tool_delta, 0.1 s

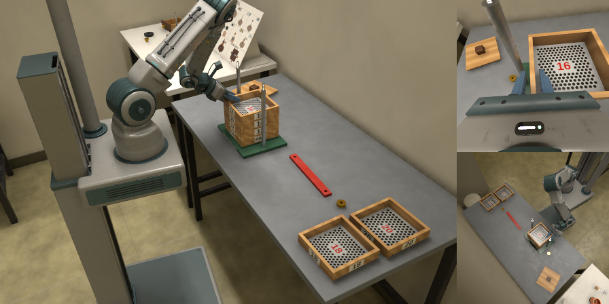R -15 797 1451, 73 61 33, 41 0 -91, 28. Base. Camera 950, -3 59 81, 100 5 0

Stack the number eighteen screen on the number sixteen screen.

R506500496 B500500500
